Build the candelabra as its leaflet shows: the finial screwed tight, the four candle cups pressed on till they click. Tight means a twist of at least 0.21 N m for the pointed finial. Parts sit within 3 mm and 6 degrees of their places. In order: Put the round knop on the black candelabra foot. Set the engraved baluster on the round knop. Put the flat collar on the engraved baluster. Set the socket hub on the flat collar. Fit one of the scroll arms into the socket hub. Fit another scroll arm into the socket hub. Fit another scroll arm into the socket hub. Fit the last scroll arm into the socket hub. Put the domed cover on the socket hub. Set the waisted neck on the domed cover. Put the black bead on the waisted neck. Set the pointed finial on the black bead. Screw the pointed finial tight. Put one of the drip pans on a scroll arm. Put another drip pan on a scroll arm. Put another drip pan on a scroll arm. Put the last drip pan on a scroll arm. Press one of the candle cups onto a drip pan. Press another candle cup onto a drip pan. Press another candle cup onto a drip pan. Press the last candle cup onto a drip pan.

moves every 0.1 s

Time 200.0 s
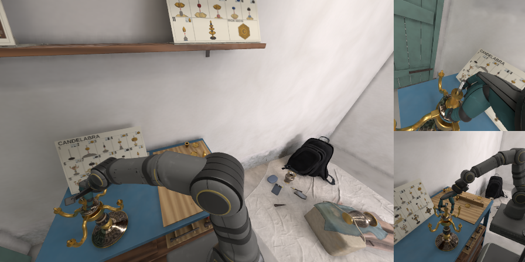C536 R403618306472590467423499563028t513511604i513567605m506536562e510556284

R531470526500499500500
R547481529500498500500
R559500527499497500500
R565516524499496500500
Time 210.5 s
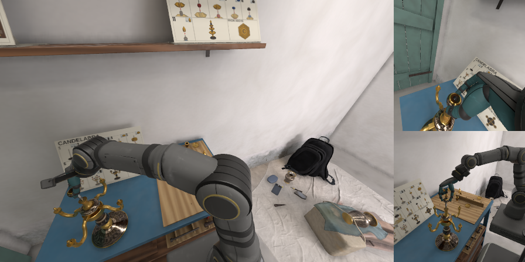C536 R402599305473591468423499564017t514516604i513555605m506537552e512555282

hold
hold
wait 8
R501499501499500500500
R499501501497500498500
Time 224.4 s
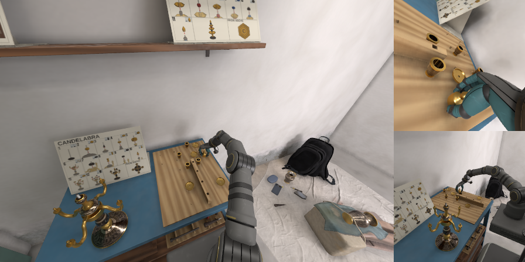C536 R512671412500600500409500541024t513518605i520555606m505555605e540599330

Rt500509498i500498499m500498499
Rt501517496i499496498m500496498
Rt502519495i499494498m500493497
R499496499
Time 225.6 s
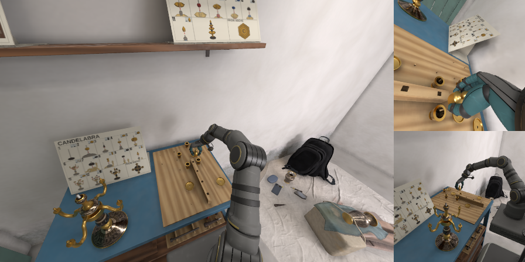C536 R496650393500600500403500523020t513522604i521555605m505555605e538578319

R457465450499484500500
R457465450499484500500
R457465450499484500500
R458465450499485500500
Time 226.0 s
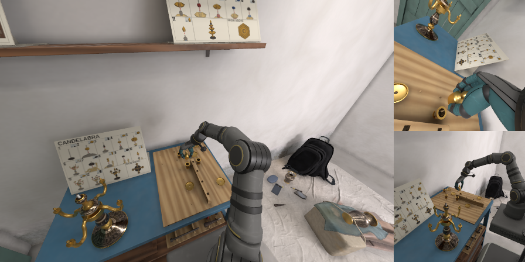C536 R483640378500600500400500506020t513522604i521555605m505555605e535568311

R457465450500485500500
R460466452500485500500
R470475465
R483485480499493501500
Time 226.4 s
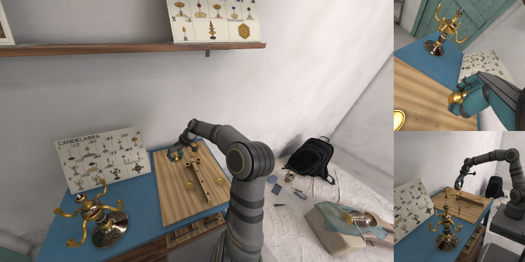C536 R472630364501600501400501492020t513522604i521555605m505555605e531561303

hold
hold
hold
hold
B500504500
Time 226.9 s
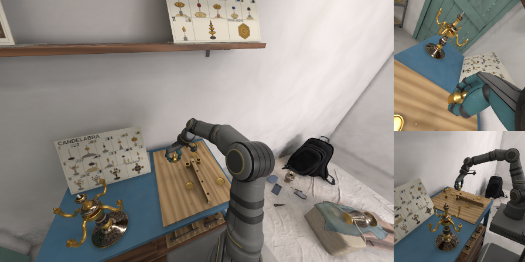C536 R471629363500600500400500490020t513522604i521555605m505555605e530561302

B500516500
B500533499
B500548499
B500555499
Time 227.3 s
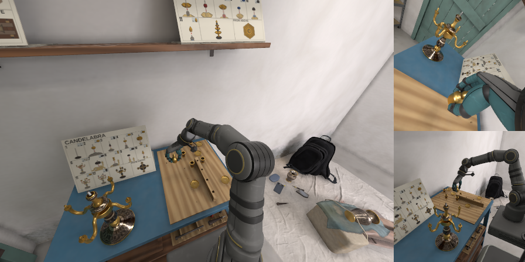C537 R468630361500600500400499491020t513522604i521555605m505555605e527562299

B501554499
B501546499
B500532499
hold
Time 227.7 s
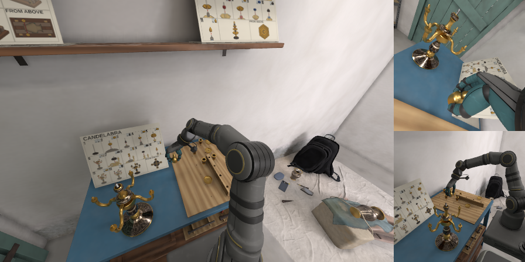C536 R469629365500600500400500491020t513522604i521555605m505555605e529561304

R504499500500500500500
R503499501
hold
hold
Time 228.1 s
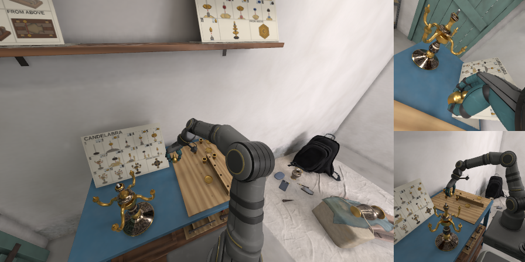C536 R470629366500600500400500491020t513522604i521555605m505555605e529561304

hold
R499497498500499500500
R488489486500495500500
R476479471500491500500
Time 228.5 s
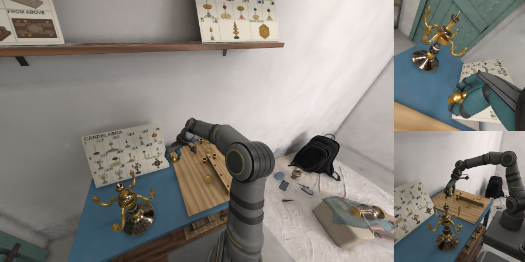C536 R469628364500600500401500489020t513522604i521555605m505555605e529560303

R465471459500487500500t503518494i498491497m500491496
R461467453500485500500
R460465451500484500500
R460465451500484500500
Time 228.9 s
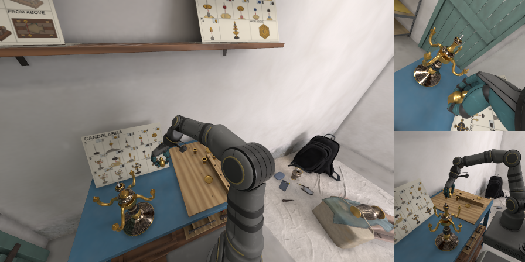C536 R457618350500600500403500474020t514522604i520555605m505555605e525557297

R459465451500484500500
R459465450499484500500
R459465450499484500500
R460465451499485501500t500518495
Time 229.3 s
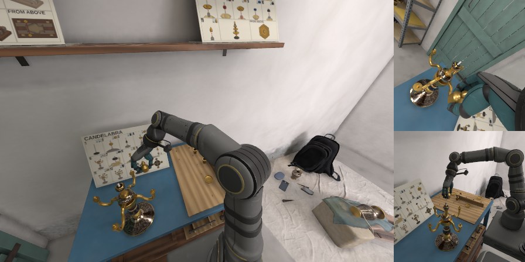C536 R444608335501600500409501458020t514522604i520555605m505555605e521555293

R461466452500485501500
R463468454500486501500
R467477460500488500500
R473486467499491500500
